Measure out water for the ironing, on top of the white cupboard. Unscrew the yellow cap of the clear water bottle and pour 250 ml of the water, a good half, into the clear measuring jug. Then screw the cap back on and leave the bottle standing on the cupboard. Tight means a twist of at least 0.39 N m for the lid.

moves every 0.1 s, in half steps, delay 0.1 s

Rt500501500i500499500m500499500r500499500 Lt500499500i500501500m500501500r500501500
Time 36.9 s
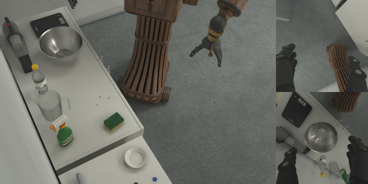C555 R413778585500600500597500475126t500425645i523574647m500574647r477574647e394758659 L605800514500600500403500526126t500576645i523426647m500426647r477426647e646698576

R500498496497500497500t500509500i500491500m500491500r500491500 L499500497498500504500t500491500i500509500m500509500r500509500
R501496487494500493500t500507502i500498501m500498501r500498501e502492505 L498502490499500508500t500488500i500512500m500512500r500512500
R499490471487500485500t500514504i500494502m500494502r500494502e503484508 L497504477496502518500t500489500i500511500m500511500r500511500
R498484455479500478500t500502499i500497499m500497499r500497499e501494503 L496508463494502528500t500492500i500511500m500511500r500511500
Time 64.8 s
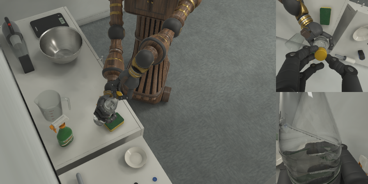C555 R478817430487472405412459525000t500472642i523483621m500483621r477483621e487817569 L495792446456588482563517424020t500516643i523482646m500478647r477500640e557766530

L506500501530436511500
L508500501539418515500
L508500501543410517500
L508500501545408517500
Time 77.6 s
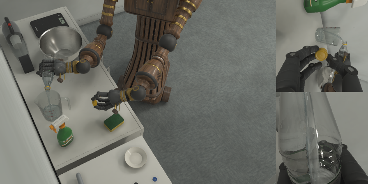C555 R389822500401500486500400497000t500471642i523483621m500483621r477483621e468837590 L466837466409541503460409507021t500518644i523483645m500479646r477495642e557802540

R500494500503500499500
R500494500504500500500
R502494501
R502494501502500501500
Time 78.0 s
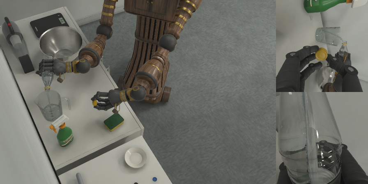C555 R389821500401501486500400494000t500471642i523483621m500483621r477483621e468836590 L466837466409541503460409507021t500518644i523483645m500479646r477495642e557802540

R502496501503500499500
R500496500503500499500
R500494500503500499500
R500494500503500499500
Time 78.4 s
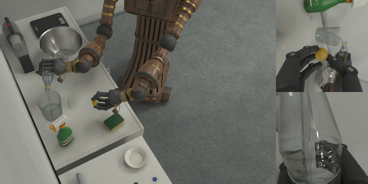C555 R389820500401501486501400492000t500471642i523483621m500483621r477483621e468836590 L466837466409541503460409507021t500518644i523483645m500479646r477495642e557802540

R502494501503500499500
hold
R501510503489500500500
R499526506475500498500
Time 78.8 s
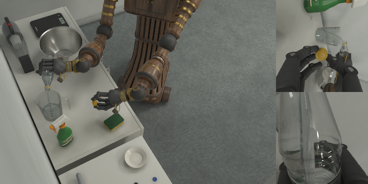C555 R389820500401501486500400492000t500471642i523483621m500483621r477483621e468836590 L466837466409541503460409507021t500518644i523483645m500479646r477495642e557802540

R499534506469500495500
R500532504469500497500
R499528502469500497500
R500524500471500496500
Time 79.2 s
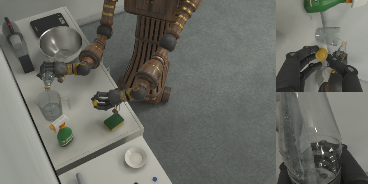C555 R389827501401500486498401514000t500470642i523483621m500483621r477483621e469837591 L466837466409541503460409507021t500518644i523483645m500479646r477495642e557802540

R501514498477500497500
R501508498484500497500
R501502498
R502500501498500499500
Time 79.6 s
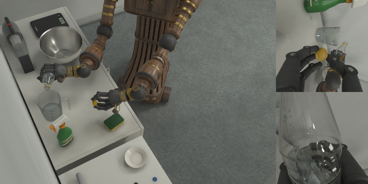C555 R389830501401499486497405530000t500470642i523483621m500483621r477483621e469837592 L466837466409541503460409507021t500518644i523483645m500479646r477495642e557802540

hold
hold
R500498500
hold
